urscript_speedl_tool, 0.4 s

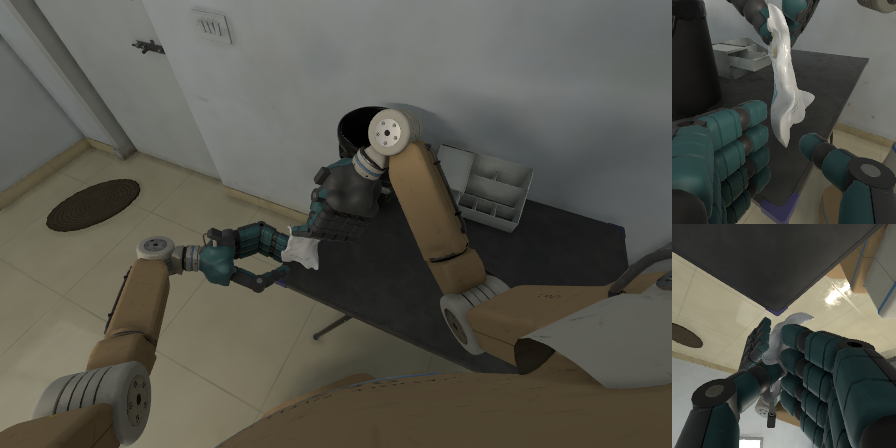R -42 526 370, -53 83 -14, 27 1 -96, 0, tips 0 -15 181, 43 7 184, 14 7 184, -14 7 184, -43 7 184. L -140 644 356, 95 28 13, 14 1 -99, 35, tips 0 32 180, 43 -29 183, 14 -29 183, -14 -29 183, -43 -29 183. Camera 1488, 0 81 59, 100 0 0

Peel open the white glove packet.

speedl(in_tool([0.000, 0.000, 0.000, 0.00, 0.00, 0.00]), a=5) # right
rq_move(254) # right
set_thumb([0.000, 0.000, 0.000]) # right
set_index([0.000, 0.000, 0.000]) # right
set_middle([0.000, 0.000, 0.000]) # right
set_ring([0.000, 0.000, 0.000]) # right
set_little([0.000, 0.000, 0.000]) # right
speedl(in_tool([0.002, 0.000, 0.004, 0.00, 0.00, 0.00]), a=5) # left
rq_move(213) # left
set_thumb([0.000, -0.011, 0.001]) # left
set_index([0.000, 0.009, 0.000]) # left
set_middle([0.000, 0.009, 0.000]) # left
set_ring([0.000, 0.009, 0.000]) # left
set_little([0.000, 0.009, 0.000]) # left
